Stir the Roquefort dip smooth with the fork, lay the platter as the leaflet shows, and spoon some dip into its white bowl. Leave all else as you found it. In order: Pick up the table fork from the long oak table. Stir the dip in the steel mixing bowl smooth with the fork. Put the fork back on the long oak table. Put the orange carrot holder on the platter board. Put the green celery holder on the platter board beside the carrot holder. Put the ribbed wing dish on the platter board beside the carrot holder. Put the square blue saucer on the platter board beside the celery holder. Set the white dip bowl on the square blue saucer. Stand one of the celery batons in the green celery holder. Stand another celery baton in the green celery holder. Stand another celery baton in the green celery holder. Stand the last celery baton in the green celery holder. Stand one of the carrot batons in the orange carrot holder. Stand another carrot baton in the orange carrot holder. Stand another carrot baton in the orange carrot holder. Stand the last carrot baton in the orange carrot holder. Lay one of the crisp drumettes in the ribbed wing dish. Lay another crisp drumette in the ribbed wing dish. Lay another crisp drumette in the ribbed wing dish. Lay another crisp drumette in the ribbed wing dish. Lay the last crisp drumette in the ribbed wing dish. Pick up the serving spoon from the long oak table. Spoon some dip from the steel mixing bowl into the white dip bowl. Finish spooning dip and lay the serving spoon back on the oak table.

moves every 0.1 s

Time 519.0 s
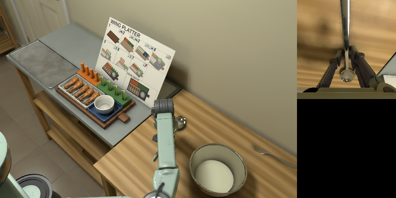C547 R521749423510598516417500556024e508696323

hold
hold
hold
hold
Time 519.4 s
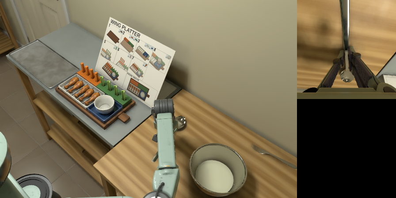C547 R521749423510598516417500556011e508696323

hold
hold
hold
hold
R500489500
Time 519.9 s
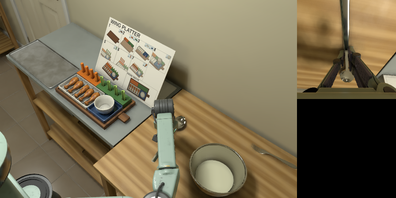C547 R521749423510598516417500556010e508696323

R502478500500502500500
R513471502500511500500
R525470503499522500500
R534472504499529501500
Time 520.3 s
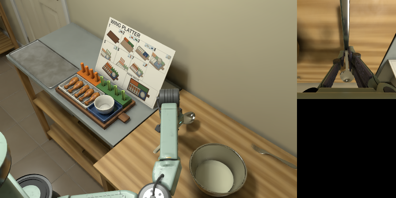C547 R528736424513598512431500572010e507690327

R538474504499534501500
R537475502499536501500
R533476499499536501500
R527477495499536502500
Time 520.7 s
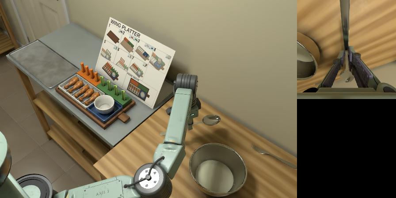C547 R544726424513599503478500597010e504683338

R521479491499535504500
R515480487500536505500
R509483484501534507500
R506483481502534507500
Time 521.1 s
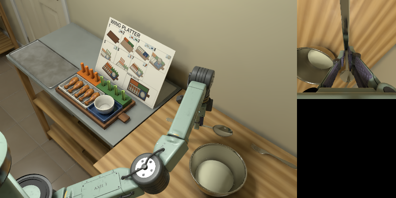C547 R549718418504600499530500595010e502679344

R504483480503534507500
R502483479504535507500
R502484479505534507500
R503486481505531506500
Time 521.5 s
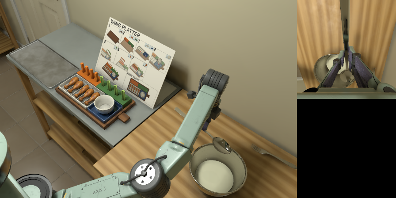C547 R551711409494600506573500568010e502677338

R502488485505525505500
R501492489504520503500
R501496491503515502500
R501504495501509501500
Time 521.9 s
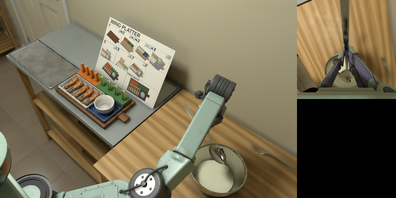C547 R551708405492599513589501546010e502676331

R501511497501505501500
R500510499
R500506499
hold
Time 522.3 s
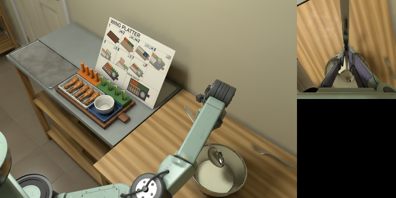C547 R551712404492599514590501544010e503678328

hold
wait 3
R500500500502500501500
R501500499504500502500
R502501496509500505500
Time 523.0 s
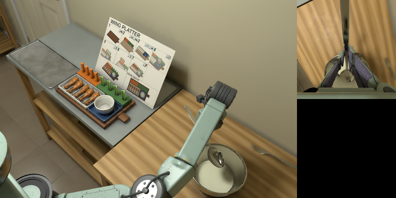C547 R551712404491598517590501544010e504679327

R503501495514500507500
R504502492519500510500
R504502492522500511500
R504502491523501512500
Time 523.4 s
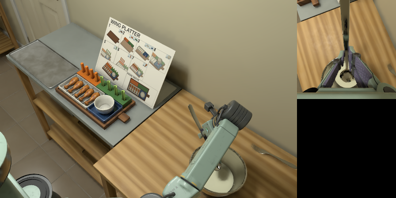C547 R553713401478588541590502544010e505689317

R504502492522500512500
R504501492520500510500
R504503494517500508500
R502508495512500506500
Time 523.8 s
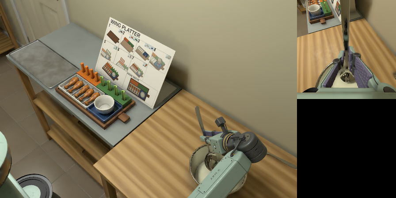C547 R555713398466568564589502545010e506702309

R501514498507500504500
R500515499
R500514499499500499500
R503516494488500494500
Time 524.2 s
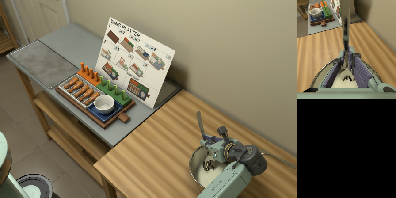C547 R555719398464564568589503545010e506708307

R506520489476500489500
R507522484471499486500
R508522482471500485500
R507512486472500486500
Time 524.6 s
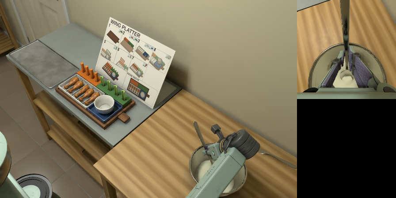C547 R558729392478589540590502544010e506697310

R504499492472500486500
R500489501472500485500
R497485506472500485500
R495482510478500489500
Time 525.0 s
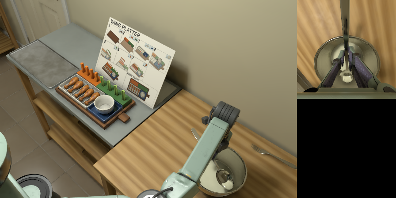C547 R559726391499600500590501543010e504683321

R495483511488500494500
R497489507495500498500
R499495502498500499500
hold
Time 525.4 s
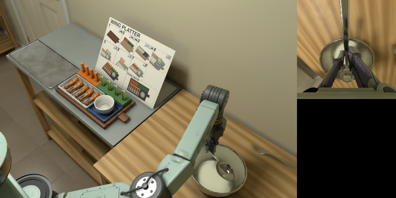C547 R557721394505599488590501543010e503678328

R500499499499500500500
R500499499498500500500
R500499500498500499500
R500500500
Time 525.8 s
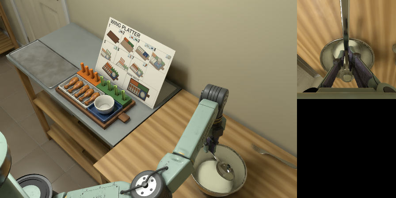C547 R557721393505599486590501543010e503678329

R499501501498500499500
R495501505
R489499513499499499500
R480498524500498500500
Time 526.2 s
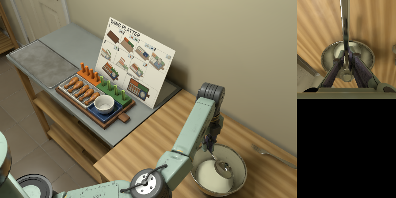C547 R555721396507599484590501544010e503677330

R472499533500498500500
R468499538500498500500
R466499539500498500500
R464499541500498500500
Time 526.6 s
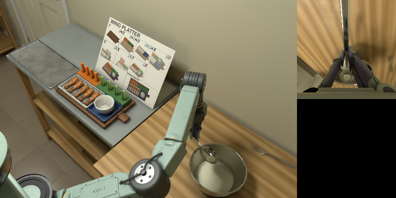C547 R542721411507599485589501546010e502676339

R464499541500498500500
R465499540500498501500
R465499539500498501500
R463499538501498500500
